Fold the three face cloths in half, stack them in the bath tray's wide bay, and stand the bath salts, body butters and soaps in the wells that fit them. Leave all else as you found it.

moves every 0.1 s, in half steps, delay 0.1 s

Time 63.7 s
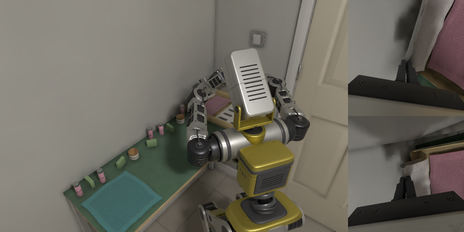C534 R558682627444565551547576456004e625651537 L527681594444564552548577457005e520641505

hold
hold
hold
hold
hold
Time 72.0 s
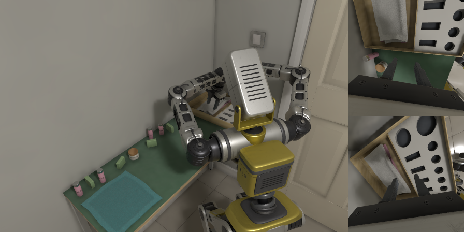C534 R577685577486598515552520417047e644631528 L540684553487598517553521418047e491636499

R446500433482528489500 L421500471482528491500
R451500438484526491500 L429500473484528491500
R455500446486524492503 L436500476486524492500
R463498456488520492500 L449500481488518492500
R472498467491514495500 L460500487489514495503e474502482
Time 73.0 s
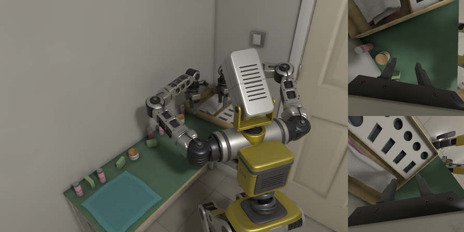C534 R561684557499600499527500404050e627626529 L517684545500600501527501404050e471640490

hold
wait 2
B500500502
B500500508
B500500517
B500500527
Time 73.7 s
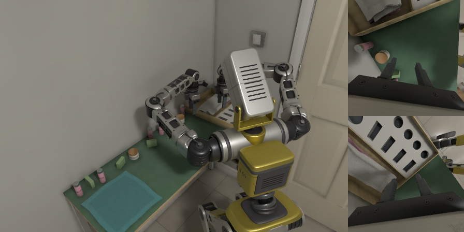C534 R558684557499600499529500404050e625626531 L515684543500600501530501405050e470640487

B500500536
L498500499 B500500544
R498500499 B500500552
B500500559
B500500565
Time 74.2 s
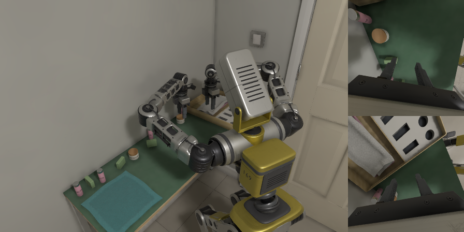C534 R539685553499600499543500410050e612626537 L499684534500600501544501410050e464640474

B500500570
L498500499 B500500574
R498500499 B500500578
B500500581
B500500582
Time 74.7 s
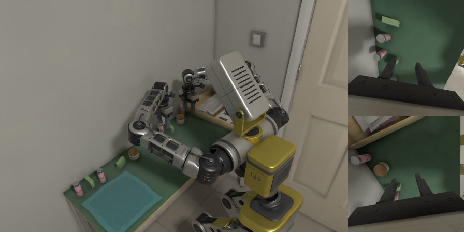C534 R508685540500600499566500425050e584626544 L475684510499600501567501426050e458640444

B500500582
B500500581
B500500579
B500500576
B500500572
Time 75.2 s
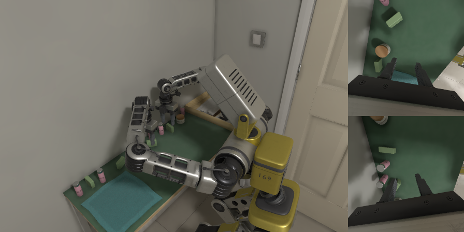C534 R480685516500600499586499449050e550626542 L457684477499600501586501449050e461640409

B500500568
B500500562
B500500555
R501500502 L501500502 B500500548
Re501492497 B500500540
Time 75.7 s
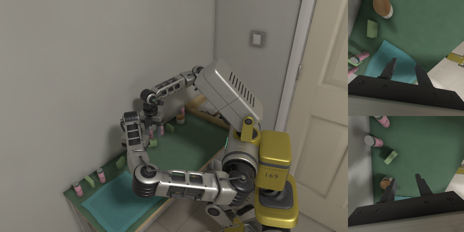C534 R464685492500600499595500470050e525626534 L450684449499600501596501471050e471640382

B500500531
B500500522
R500500502 L500500502 B500500513
R501500504
L500500502
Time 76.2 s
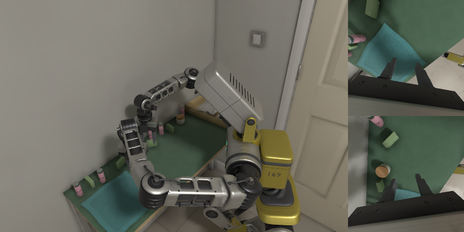C534 R459685482500600499598500479050e515625528 L450684438499600500598501479050e477640372

hold
hold
R498500490500502500500 L494500493500502500500
R494500483500504500500 L486500484500504500500
R492502473500506500500 L481500478500506500500
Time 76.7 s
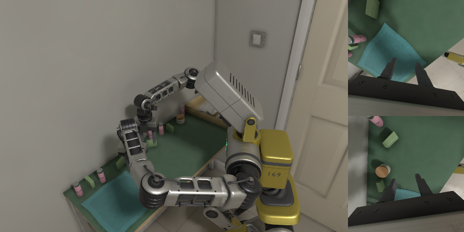C534 R459684482500600499598500478050e515625528 L449684438499600500598501478050e477640372

R491502469500508500500 L476502474500508500500
R488502462500508500500 L471504469500508500500
R486504456500510500500 L465506462500510500500
R484508446500514500500 L460508457500514500500
R481510441500516500500 L455510452500516500500
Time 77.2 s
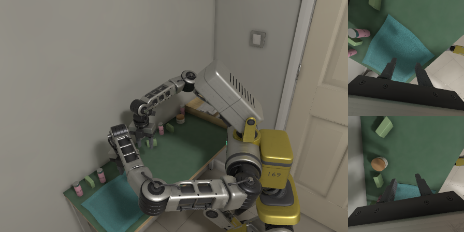C534 R456685472500600499595500470050e510626520 L441685429499600501595501470050e477642368

R480516435500518500500 L450516447500518500500
R481520432500520500500 L448520446500520500500
R480526433500520500500 L450526447498522500500e500512490
R480530435500522502500 L451532451498522500500e501508494
R481534441500522502500 L454536455500522500500
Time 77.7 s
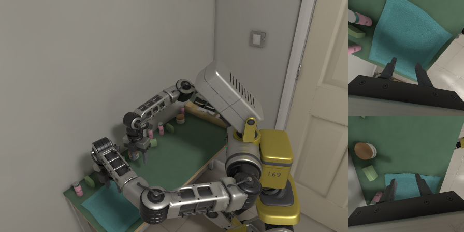C534 R450691454501600500588499453050e504629504 L428690415499600500588501453050e477646364

R482536446500522500500 L459538460500522500497
R486538454500522500500 L464538467500522500500
R490540461500520502500 L470540474500522500500
R491544469500516502500 L475544481498516500500
R493548475500510500500 L481548486498510500500
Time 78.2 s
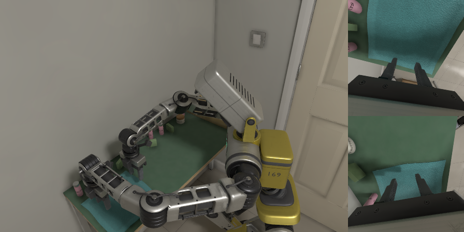C534 R447701441500600500577500437050e500636490 L418701406500600500577500437047e476651364

R495546485500506500500 L488546492500506500500
R496542493500504500500 L495542495500504500500
R499534496 L498532498500502502500
R500526500 L498528500
R500520500 L500520500
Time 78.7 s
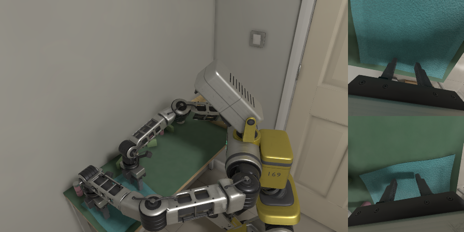C534 R446712438500600500574500433050e498644485 L415712404500600500574500433047e476656365

R498516500 L500516502
R500510500 L500510500
R500504500500500500497
R500504500500500500496
L500504500
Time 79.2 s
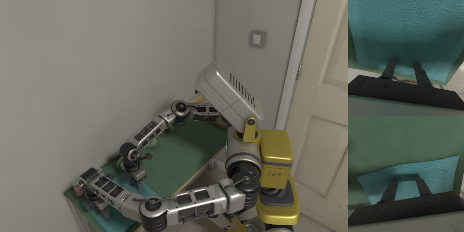C534 R446714438500600500574500433046e498645485 L415714404500600500574500433047e476658365

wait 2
R500504500500500500496 L500504500500500500495
hold
R500502500
hold
R500504500500500498494 L500504500500500498494
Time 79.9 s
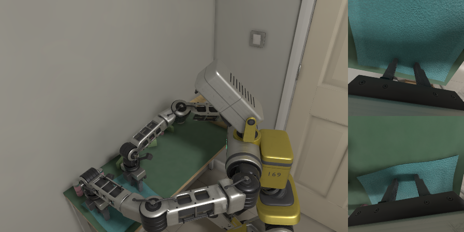C534 R446714438500600500574500433043e498645485 L415714404499600500574500433043e476658365

hold
R500502500
hold
R500502500500500500494 L500504500500500500494
hold
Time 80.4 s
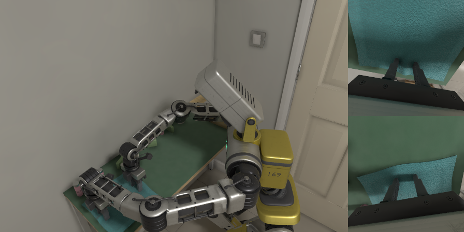C534 R446714438500600500574500433033e498646485 L415714404500600500574500433033e476658365

hold
hold
R500502500500500500495 L500502500500500500494
hold
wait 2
R500502500500500500494 L500504500500500500495
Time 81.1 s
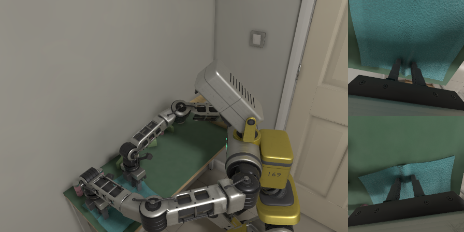C534 R446714438500600500574500433028e498645485 L415714404500600500574500433028e476658365

hold
hold
hold
R500502500500500500495 L500504500500500498494
hold
hold
